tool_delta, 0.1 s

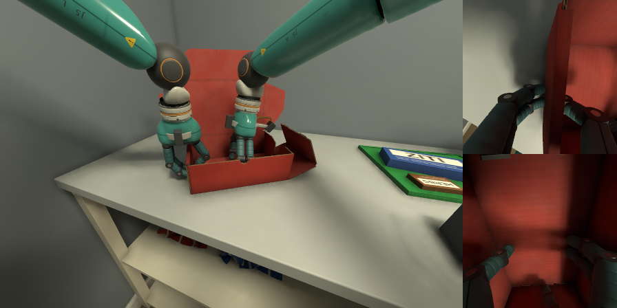R 12 226 372, -16 99 -4, 21 -1 -98, 83, tips 0 -50 146, 12 49 145, -12 49 146. L -117 224 335, -4 99 14, 98 1 22, 3, tips 0 23 142, 12 3 144, -12 3 143. Base. Head 0 28. Camera 1066, 0 47 88, 100 0 0

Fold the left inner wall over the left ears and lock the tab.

R498499502502497500502t500499499i500502501m500501500 L496498513502499501497t500472487i500521487m500518489 B500500500
